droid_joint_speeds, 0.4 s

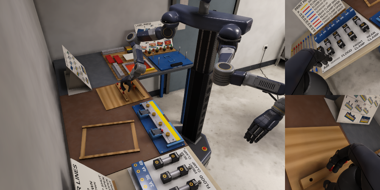R joints 65 66 -118 104 28 -94 129, 400 -342 95, 0 0 -100, 26 -96 0, 23, tips 15 28 124, 24 66 125, 6 66 125, -10 41 66, -21 39 60. L joints 26 87 90 72 -54 -107 -115, 401 559 274, 0 0 -100, -92 38 0, 96, tips 15 12 123, 21 -106 124, 4 -106 125, -13 -107 122, -28 -104 102. Torso joints 734. Base. Camera 1257 632 1014, -58 -55 -60, -68 73 -1

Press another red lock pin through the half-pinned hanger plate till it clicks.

[0.24, -0.03, -0.04, -0.19, -0.02, 0.12, 0.04, 0.77, 0.000, 0.000, 0.000, 0.000, 0.000, 0.000, 0.000, 0.000, 0.000, 0.000, 0.000, 0.000, 0.000, 0.000, 0.000, 0.00, 0.00, 0.00, 0.00, 0.00, 0.00, 0.00, 0.00, 0.000, 0.000, 0.000, 0.000, 0.000, 0.000, 0.000, 0.000, 0.000, 0.000, 0.000, 0.000, 0.000, 0.000, 0.000, -0.001, 0.000, 0.000, 0.000]
